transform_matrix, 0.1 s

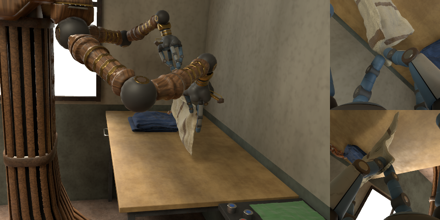R 622 -194 1118, 8 55 -83, -100 9 -4, 0, tips 0 -11 182, 116 0 177, 0 8 183, -116 0 177. L 618 153 1265, 27 -26 -93, -95 7 -29, 2, tips 0 9 179, 116 0 177, 2 -12 179, -115 0 177. Base. Camera 133 -1509 1484, 25 93 -26, 97 -24 7
right matrix: -0.053 -0.995 0.080 0.622 -0.829 0.088 0.552 -0.194 -0.557 -0.037 -0.830 1.118; gripper: 0.000; thumb: 0.000 -0.011 0.182; index: 0.116 0.000 0.177; middle: 0.000 0.008 0.183; ring: -0.116 0.000 0.177
left matrix: -0.138 -0.953 0.268 0.618 -0.964 0.067 -0.258 0.153 0.228 -0.294 -0.928 1.265; gripper: 0.002; thumb: 0.000 0.009 0.179; index: 0.116 0.000 0.177; middle: 0.002 -0.012 0.179; ring: -0.115 0.000 0.177
base: 0.000 0.000 0.000

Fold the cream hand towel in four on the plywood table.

right matrix: -0.044 -0.996 0.077 0.615 -0.859 0.077 0.507 -0.196 -0.511 -0.044 -0.859 1.125; thumb: 0.000 0.008 0.171; middle: 0.000 -0.018 0.169
left matrix: -0.122 -0.963 0.241 0.611 -0.967 0.061 -0.249 0.159 0.225 -0.263 -0.938 1.252; gripper: 0.000; thumb: 0.000 -0.005 0.171; middle: 0.000 0.008 0.167
